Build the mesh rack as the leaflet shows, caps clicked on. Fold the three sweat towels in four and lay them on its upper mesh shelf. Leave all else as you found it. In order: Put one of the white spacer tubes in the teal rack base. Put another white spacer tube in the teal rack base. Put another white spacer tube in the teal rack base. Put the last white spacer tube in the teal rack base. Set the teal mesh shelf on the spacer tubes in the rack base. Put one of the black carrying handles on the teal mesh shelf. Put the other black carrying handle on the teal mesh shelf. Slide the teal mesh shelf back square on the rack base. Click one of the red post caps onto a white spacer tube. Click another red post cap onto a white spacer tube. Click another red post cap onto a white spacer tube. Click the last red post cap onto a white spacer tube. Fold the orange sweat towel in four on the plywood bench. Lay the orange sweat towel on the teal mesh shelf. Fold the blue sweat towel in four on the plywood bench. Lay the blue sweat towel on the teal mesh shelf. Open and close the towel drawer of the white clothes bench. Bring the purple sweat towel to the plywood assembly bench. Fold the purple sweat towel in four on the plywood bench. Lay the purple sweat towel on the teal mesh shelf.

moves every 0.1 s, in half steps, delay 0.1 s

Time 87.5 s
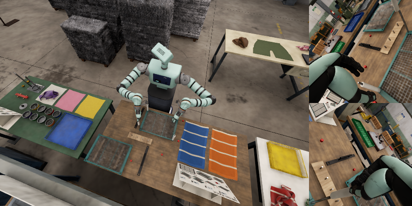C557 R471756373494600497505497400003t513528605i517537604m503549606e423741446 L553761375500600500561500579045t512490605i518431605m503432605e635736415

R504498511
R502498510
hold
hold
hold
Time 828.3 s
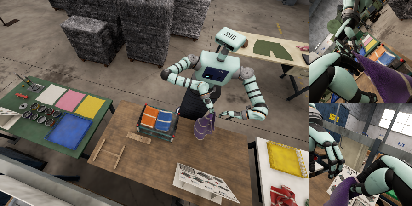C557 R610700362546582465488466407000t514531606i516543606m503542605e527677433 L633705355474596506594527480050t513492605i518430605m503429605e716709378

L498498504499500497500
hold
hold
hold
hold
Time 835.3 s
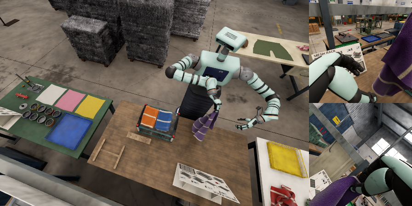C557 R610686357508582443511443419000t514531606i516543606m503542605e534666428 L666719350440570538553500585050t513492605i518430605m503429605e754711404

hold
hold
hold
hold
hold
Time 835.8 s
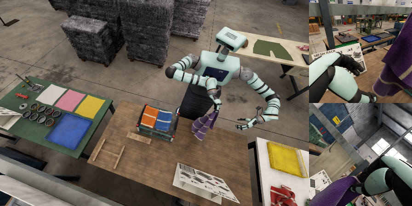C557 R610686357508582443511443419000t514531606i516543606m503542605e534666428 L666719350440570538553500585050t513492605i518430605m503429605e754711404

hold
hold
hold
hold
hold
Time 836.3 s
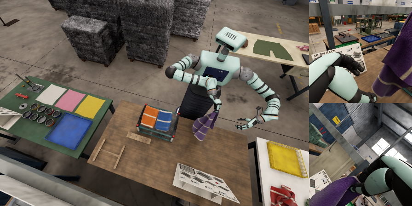C557 R610686357508582443511443419000t514531606i516543606m503542605e534666428 L666719350440570538553500585050t513492605i518430605m503429605e754711404

hold
hold
hold
hold
hold
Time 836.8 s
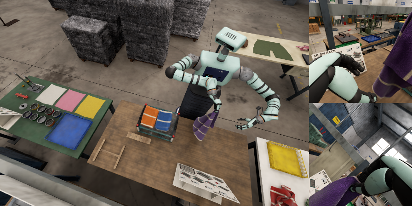C557 R610686357508582443511443419000t514531606i516543606m503542605e534666428 L666719350440570538553500585050t513492605i518430605m503429605e754711404

hold
hold
hold
hold
hold
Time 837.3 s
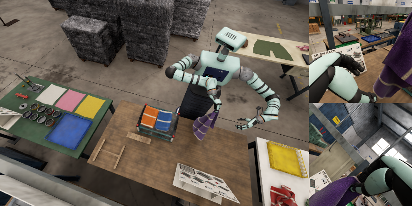C557 R610686357508582443511443419000t514531606i516543606m503542605e534666428 L666719350440570538553500585050t513492605i518430605m503429605e754711404

hold
hold
hold
hold
hold
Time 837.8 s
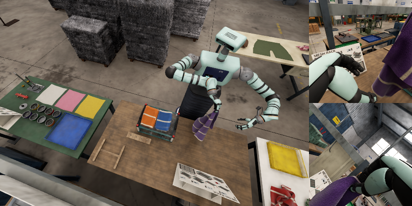C557 R610686357508582443511443419000t514531606i516543606m503542605e534666428 L666719350440570538553500585050t513492605i518430605m503429605e754711404

hold
hold
hold
hold
hold
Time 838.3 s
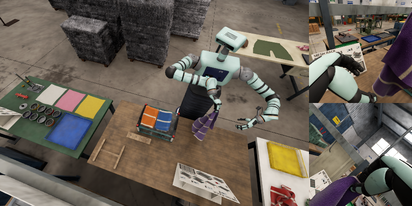C557 R610686357508582443511443419000t514531606i516543606m503542605e534666428 L666719350440570538553500585050t513492605i518430605m503429605e754711404

hold
hold
hold
hold
hold
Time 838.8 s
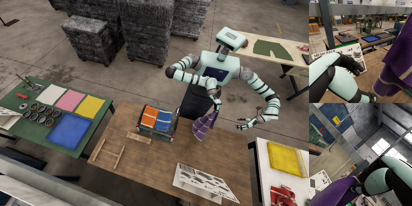C557 R610686357508582443511443419000t514531606i516543606m503542605e534666428 L666719350440570538553500585050t513492605i518430605m503429605e754711404

hold
hold
hold
hold
hold
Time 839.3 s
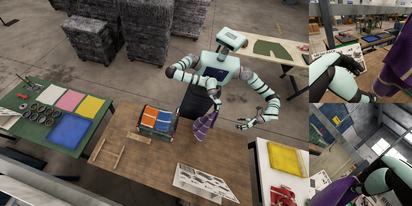C557 R610686357508582443511443419000t514531606i516543606m503542605e534666428 L666719350440570538553500585050t513492605i518430605m503429605e754711404

hold
hold
hold
hold
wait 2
L494498499500504500500t500498500i500501500m500502500
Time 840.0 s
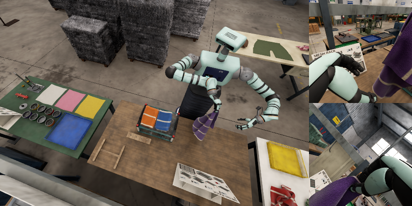C557 R610686357508582443511443419000t514531606i516543606m503542605e534666428 L666719350440570538553500585050t513492605i518430605m503429605e754711404

L485498496500508500500m500501500
L473498491502512501500t500491499i500505499m500503499
L467500486502514501500t500499500i500501500m500501500
L464500482501516503500t500492500i500505500m500504500
L464500482501516503500t500501500i500501500m500502500
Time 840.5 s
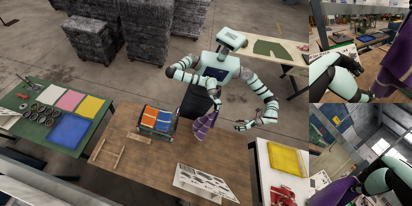C557 R610686357508582443511443419000t514531606i516543606m503542605e534666428 L661719347443570544560499580042t513487604i518433605m503432605e748712398

L463502484502518501500
L461502483502518501500i500499500
L461500483499518502500
L461500483499518502500
L461500483501516503500
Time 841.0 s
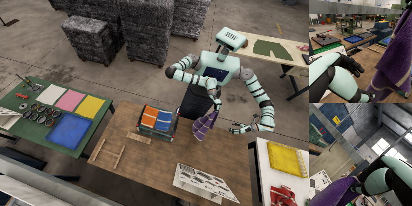C557 R610686357508582443511443419000t514531606i516543606m503542605e534665428 L651720342450568554574499568041t513488604i518434605m503434605e734713388

L461500483502516501500
L461500483502518501500
L463502484501518503500
L463502484501516503500
L461502483502516501500
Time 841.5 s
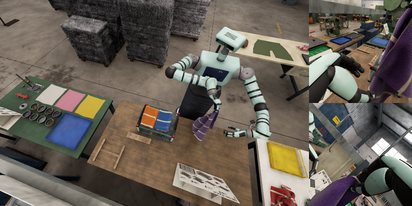C557 R610686357508582443511443419000t514531606i516543606m503542605e534665428 L641721336459565564584500554042t513488604i518434605m503434605e718711379

L461502490500518500500
L461502499499518502500
L461506509502516501500
L463510521504516502500
L467510525504514502500
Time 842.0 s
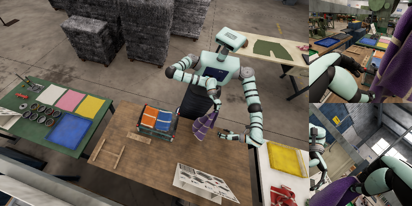C557 R610686357508582443511443419000t514531606i516543606m503542605e534665428 L630723334470563571592500539042t513488604i518434605m503434605e700706375

L473506523502512501500
L481504518500508500500
L491502511500504500500
L495498507
hold
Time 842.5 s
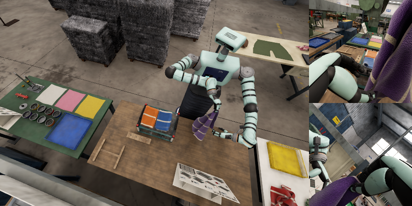C557 R610686357508582443511443419000t514531606i516543606m503542605e534665428 L624726339477562575596500529042t513488604i518434605m503434605e692706375

hold
hold
hold
L502498505
hold
L503496503
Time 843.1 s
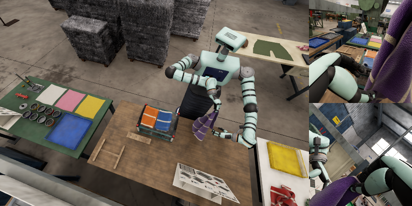C557 R610686357508582443511443419000t514531606i516543606m503542605e534665428 L624726339477562575596500529042t513488604i518434605m503434605e692706375

hold
hold
hold
L499500508
L499504513
L497508516
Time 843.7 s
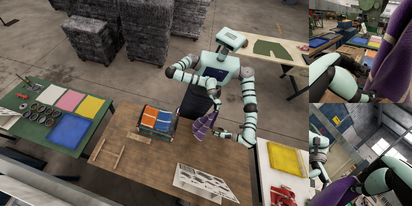C557 R610686357508582443511443419000t514531606i516543606m503542605e534665428 L624726340477562575596500529042t513488604i518434605m503434605e693707375

L496508520
L494510524
L494514524
L494514524
L495512522
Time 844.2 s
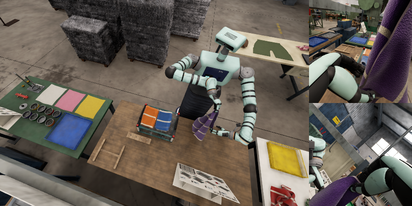C557 R610686357508582443511443419000t514531606i516543606m503542605e534665428 L622730345477562575596500529042t513488604i518434605m503434605e696712377

L496510520
L497508516
L499506513
L499502508
hold
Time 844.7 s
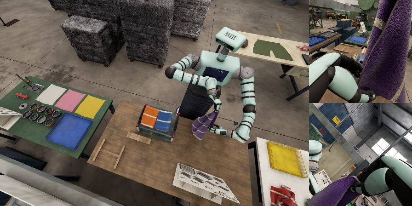C557 R610686357508582443511443419000t514531606i516543606m503542605e534665428 L621733348477562575596500529042t513488604i518434605m503434605e698716378

hold
L500496504
hold
hold
hold
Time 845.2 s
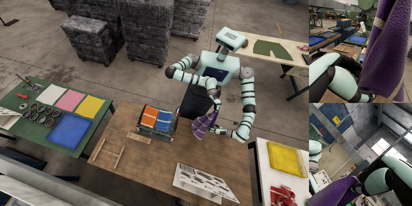C557 R610686357508582443511443419000t514531606i516543606m503542605e534665428 L621734349477562575596500529042t513488604i518434605m503434605e699716378

hold
hold
hold
hold
hold
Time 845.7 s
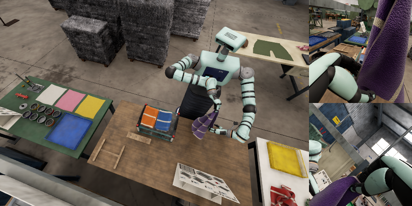C557 R610686357508582443511443419000t514531606i516543606m503542605e534665428 L621734349477562575596500529042t513488604i518434605m503434605e699716378

hold
hold
hold
hold
hold
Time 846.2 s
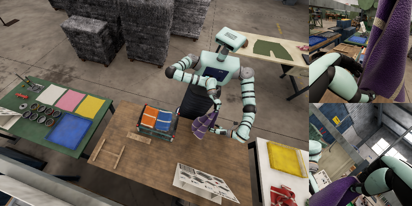C557 R610686357508582443511443419000t514531606i516543606m503542605e534665428 L621734349477562575596500529042t513488604i518434605m503434605e699716378

hold
hold
hold
hold
hold
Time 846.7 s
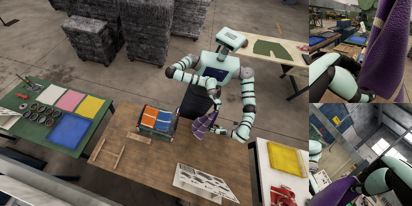C557 R610686357508582443511443419000t514531606i516543606m503542605e534665428 L621734349477562575596500529042t513488604i518434605m503434605e699716378

hold
hold
hold
Lt500499500i500501500m500501500
Lt500495500i500505500m500505500
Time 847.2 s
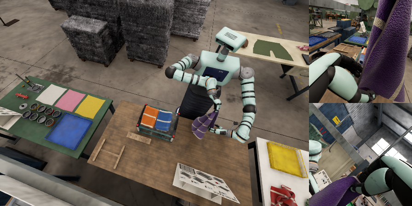C557 R610686357508582443511443419000t514531606i516543606m503542605e534665428 L621734349477562575596500529042t513488604i518434605m503434605e699716378

hold
Lt500495500i500505500m500505500
Lt500496500i500505500m500505500
Lt500496500i500505500m500505500
Lt500496500i500505500m500505500
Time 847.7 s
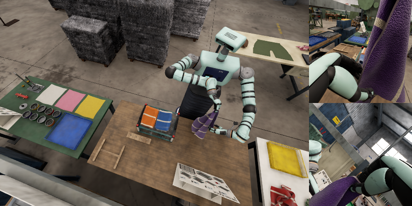C557 R610686357508582443511443419000t514531606i516543606m503542605e534665428 L621734349477562575596500529029t513482604i518441605m503441605e699716378

Lt500496500i500505500m500505500
Lt500496500i500505500m500505500
Lt500496500i500505500m500505500
Lt500496500i500505500m500505500
Lt500496500i500505500m500505500
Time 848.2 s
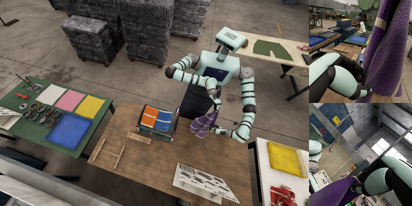C557 R610686357508582443511443419000t514531606i516543606m503542605e534665428 L621734349477562575596500529016t513477604i518448605m503448605e699716378

Lt500496500i500505500m500505500
Lt500495500i500505500m500505500
Lt500495500i500505500m500505500
Lt500495500i500506500m500505500
Lt500495500i500506499m500505500
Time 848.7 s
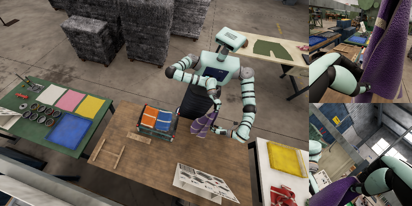C557 R610686357508582443511443419000t514531606i516543606m503542605e534665428 L621734349477562575596500529003t513471605i518455606m503456605e699716378

Lt500494500i500506499m500506500
Lt500494499m500504499
Lt500487496i499509497m501505497
Lt501478492i498513494m501508495
Lt502474489i497516492m501509495
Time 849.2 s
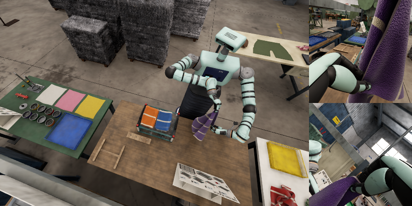C557 R610686357508582443511443419000t514531606i516543606m503542605e534665428 L621734349477562575596500529000t514470606i518458606m503459606e699716378

hold
hold
hold
hold
hold
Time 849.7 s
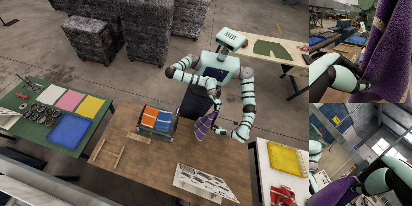C557 R610686357508582443511443419000t514531606i516543606m503542605e534665428 L621734349477562575596500529000t515469605i520457606m502462605e699716378

hold
hold
hold
hold
hold
